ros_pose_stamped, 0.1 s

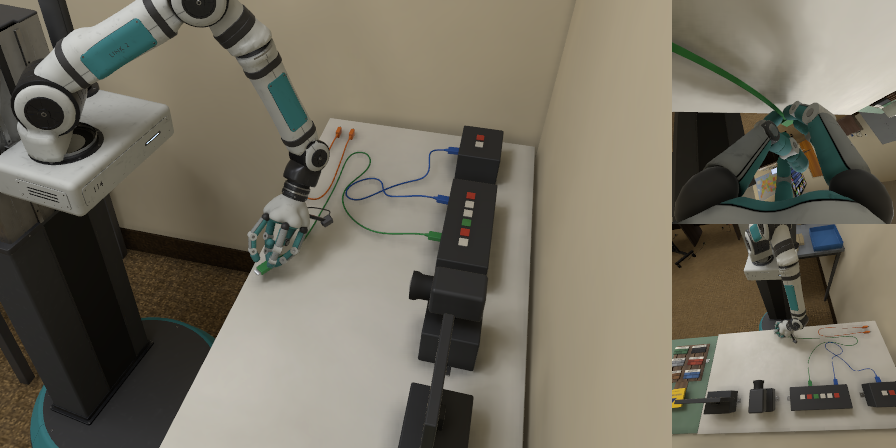R 447 107 42, -14 -57 -81, -20 -78 59, 39, tips 0 28 100, 10 -2 146, 12 17 147, -20 28 147, -7 -7 147. Base. Camera 950 -763 1012, -28 70 -66, 93 37 0
pose: {position: {x: 0.4469, y: 0.1067, z: 0.0423}, orientation: {x: 0.944, y: -0.116, z: -0.036, w: 0.307}}
gripper: {position: 0.0393}
thumb: {thumb_x: 0.0000, thumb_y: 0.0280, thumb_z: 0.1002}
index: {index_x: 0.0103, index_y: -0.0023, index_z: 0.1463}
middle: {middle_x: 0.0121, middle_y: 0.0166, middle_z: 0.1466}
ring: {ring_x: -0.0203, ring_y: 0.0278, ring_z: 0.1466}
little: {little_x: -0.0066, little_y: -0.0068, little_z: 0.1470}
base: {forward: 0.0000, left: 0.0000, turn_left: 0.000}

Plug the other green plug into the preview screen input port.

pose: {position: {x: 0.4500, y: 0.1030, z: 0.0501}, orientation: {x: 0.945, y: -0.105, z: -0.034, w: 0.308}}
gripper: {position: 0.0391}
thumb: {thumb_x: 0.0000, thumb_y: 0.0275, thumb_z: 0.1000}
index: {index_x: -0.0089, index_y: -0.0030, index_z: 0.1363}
middle: {middle_x: 0.0117, middle_y: 0.0166, middle_z: 0.1465}
ring: {ring_x: -0.0202, ring_y: 0.0273, ring_z: 0.1460}
little: {little_x: 0.0042, little_y: -0.0033, little_z: 0.1403}
